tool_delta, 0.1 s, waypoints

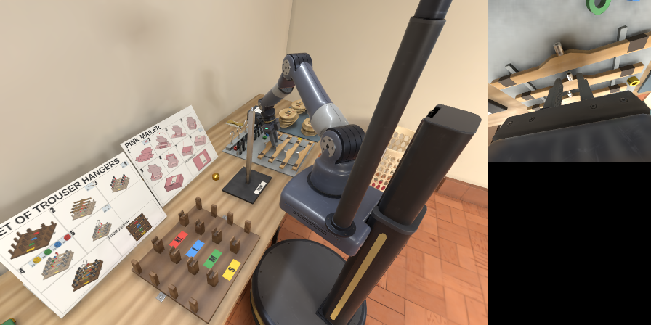R 198 727 1154, 30 94 -16, 49 0 87, 30. Base. Camera 776, 2 60 80, 100 -4 0

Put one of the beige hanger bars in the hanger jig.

R503501511500500498500 B500500500
